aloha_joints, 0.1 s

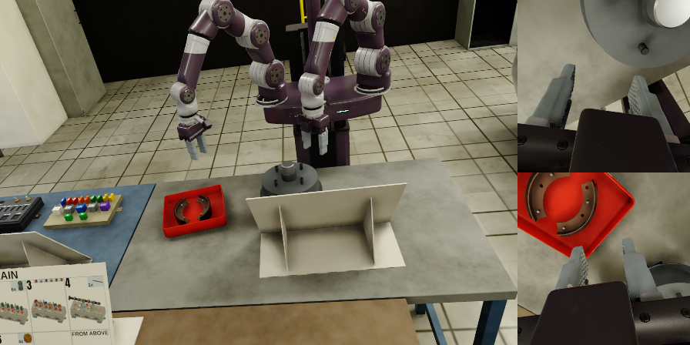R joints 46 15 24 107 0 35 72, 304 -443 1085, 0 0 -100, -88 48 0, 40. L joints -42 11 33 105 1 31 -3, 313 -42 1068, 0 -2 -100, -69 -72 1, 60. Torso joints 832. Base. Camera 1498 -62 1773, -83 -13 -55, -6 99 -15
[-0.731, 0.187, 0.569, 1.824, 0.021, 0.545, -0.051, 0.64, 0.808, 0.259, 0.413, 1.860, 0.007, 0.606, 1.257, 0.42, 0.832, 0.000, 0.000, 0.000]

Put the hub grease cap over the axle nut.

[-0.622, 0.073, 0.601, 1.957, 0.012, 0.503, -0.152, 0.64, 0.809, 0.259, 0.414, 1.860, 0.005, 0.604, 1.258, 0.42, 0.832, 0.000, 0.000, 0.000]
